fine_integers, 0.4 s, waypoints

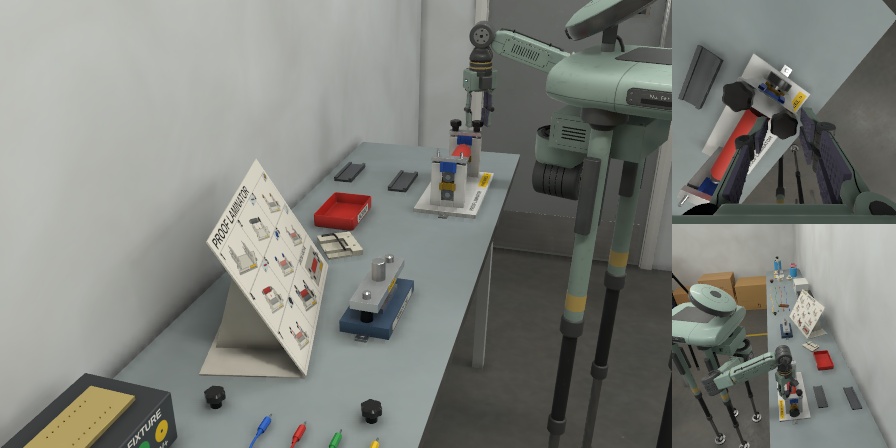R 582 -226 188, 0 0 -100, -58 -81 0, 41. Base. Camera -362 1529 735, 59 -69 -41, -77 -64 -3
58185,-22553,18780,-29883,9633,60,4113,0,0,0

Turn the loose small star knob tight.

58246,-22539,18783,-31350,1331,-50,2418,0,-5,-1
